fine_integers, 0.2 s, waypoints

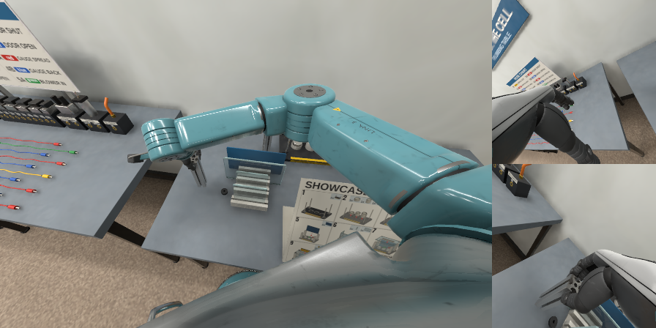R 493 18 980, 0 0 -100, 94 -35 0, 23, tips 16 28 124, 24 65 125, 7 66 125. L 424 377 1213, 0 0 -100, -100 0 0, 96, tips 15 12 123, 21 -106 124, 4 -106 125. Base. Head -20 52. Camera 127 -26 1390, 58 -21 -79, -34 -94 0
49346,1786,97951,25797,17866,53,2301,1553,2750,12391,2424,6523,12514,672,6580,12506,42352,37724,121262,22187,-22198,7,9600,1519,1203,12308,2117,-10568,12423,411,-10621,12529,0,0,0,-3467,9064

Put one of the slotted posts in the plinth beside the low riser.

49805,513,103112,25805,17846,11,847,1938,6063,11004,2181,4806,11900,553,4943,11799,42337,37727,121259,22190,-22199,4,9600,1519,1203,12308,2117,-10568,12423,411,-10621,12529,1,-2,0,-3460,9062
